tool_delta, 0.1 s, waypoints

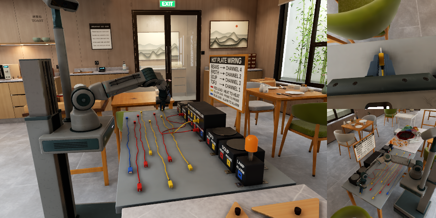R -23 422 1683, -8 87 49, 99 0 15, 12. Base. Camera 441, -1 24 97, 100 3 0

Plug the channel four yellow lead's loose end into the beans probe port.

R510504462492500513488 B500500500
